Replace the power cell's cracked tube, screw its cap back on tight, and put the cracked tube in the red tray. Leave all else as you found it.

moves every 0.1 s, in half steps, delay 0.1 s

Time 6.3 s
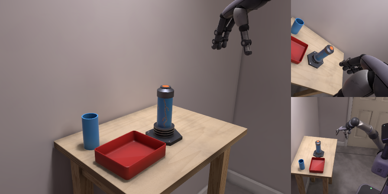C519 R546516382500600500462500593081t513490603i518589604m503590605r489590602e613520349

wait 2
Re507494507
Re513488513
Re520480518
Re523476520
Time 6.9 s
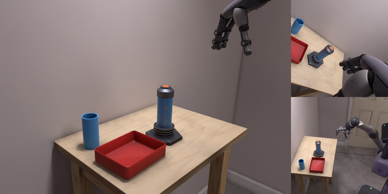C519 R546516382500600500462500593081t513490603i518589604m503590605r489590602e614518351

Re526472524
Re527468525
Re528466527
Re528462527
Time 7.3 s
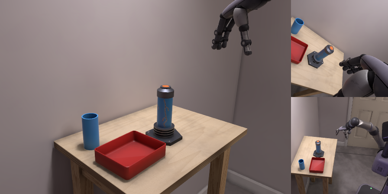C519 R546516382500600500462500593081t513490603i518589604m503590605r489590602e619513355

R501500497e528460527
Re525458526
Re523458528
R500500500e522456526
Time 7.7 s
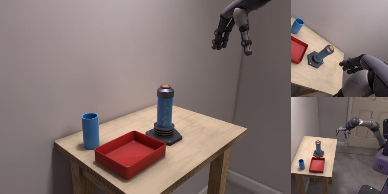C519 R546516382500600500462500593081t513490603i518589604m503590605r489590602e623506360

Re521456524
Re518456524
Re517456522
Re515456522
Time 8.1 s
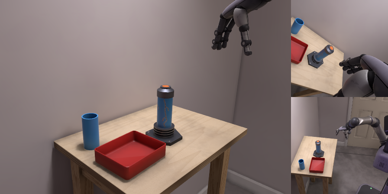C519 R546516382500600500462500593081t513490603i518589604m503590605r489590602e627498364

Re513456520
Re511458519
Re510458518
Re508458516
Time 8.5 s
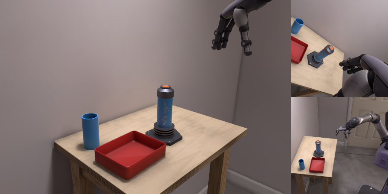C519 R546516382500600500462500593081t513490603i518589604m503590605r489590602e629490367

Re507458514
Re506460516
Re505460514
Re505460514
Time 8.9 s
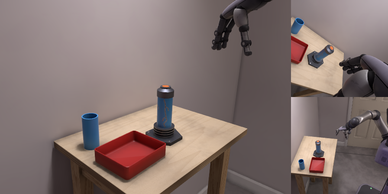C519 R546516382500600500462500593081t513490603i518589604m503590605r489590602e630483370

Re502460513
Re502462513
R499498498e501468509
Re500474507
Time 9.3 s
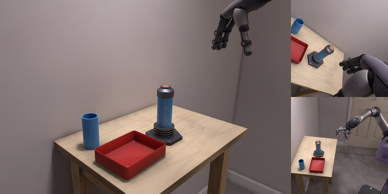C519 R546516382500600500462500593081t513490603i518589604m503590605r489590602e631477372

Re499480506
hold
Re501488504
R502496499
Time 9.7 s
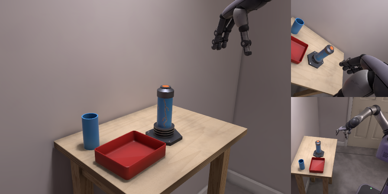C519 R546516382500600500462500593081t513490603i518589604m503590605r489590602e631474373

hold
R501498497
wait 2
R499498498 B501501501
B507506506
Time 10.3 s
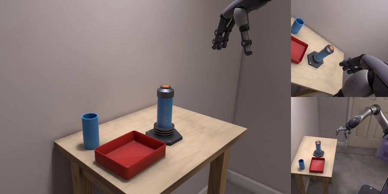C519 R546516382500600500462500593081t513490603i518589604m503590605r489590602e630473373

B517514514
B527523523
B535531531
B542537537
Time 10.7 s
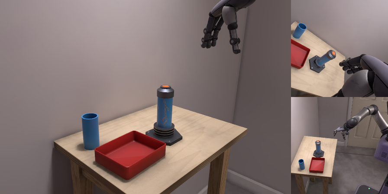C519 R533516383499600500458500591081t513490603i518589604m503590605r489590602e614473379

B547541541
B548543543
B547542542
B545539539
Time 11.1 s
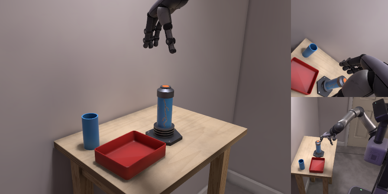C519 R499516384500600500447500585081t513490603i518589604m503590605r489590602e580473389

B540535535
B532528529
B523520521
B512511511
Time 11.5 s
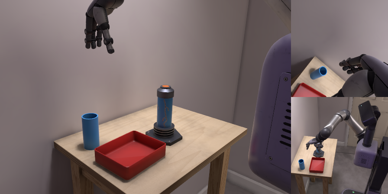C519 R471516381500600500439500579081t513490603i518589604m503590605r489590602e555473393

hold
hold
hold
hold
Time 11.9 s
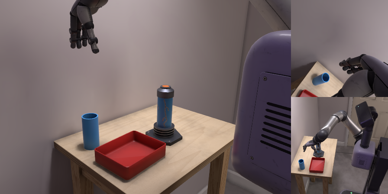C519 R470516379500600500438500579081t513490603i518589604m503590605r489590602e553473394

hold
hold
hold
hold
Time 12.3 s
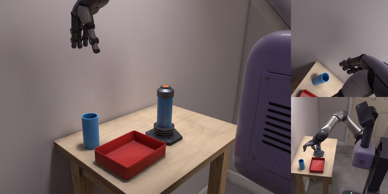C519 R469516380500600500438500579081t513490603i518589604m503590605r489590602e553473394

R517508518500516500500t500505501i500495501m500495500r500495500
R531518539500536500500
R556532568500564500500t500504501i500494501m500495500r500495500
R574540588500584500500t500502500i500499500m500499500r500496500
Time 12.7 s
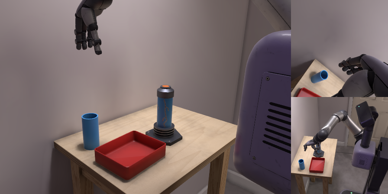C519 R472518384500600500449500586078t513494604i518584605m503585605r490585602e555473395

R585546602500600500500t500512502i500494501m500497500
R590550608502610499500t500503500i500499500m500497500
R592550612502618499500t500511501i500494501m500496500
R594552610501624497500t500496499i500502499m500499500e507506510
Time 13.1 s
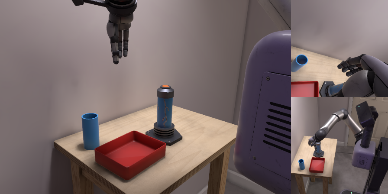C519 R487526401499600500506500600068t513500605i518580606m503582605r490582602e559474398

R592550607501630497500e497498495
R588546602501634497500i500503499e487502495
R582540592502638499500e479510497
R573536583502638499500e480528516
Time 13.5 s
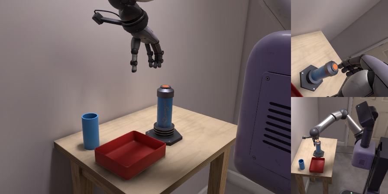C519 R503535420500600499574501567072t513498605i518582605m503582605r490582602e558474398

R563532571502636499500e480540528
R554526558502632499500
R538518539502618499500
R526510524502596499500
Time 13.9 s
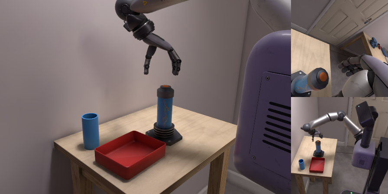C519 R514541432499600500600500491072t513497605i518582605m503582605r490582602e556482403

R513504508500560500500
R506500501500528500500
hold
hold
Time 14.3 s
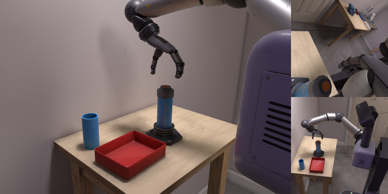C519 R516542434500600500590500457072t513497605i518582605m503582605r490582602e556484406

hold
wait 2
R498498494
hold
hold
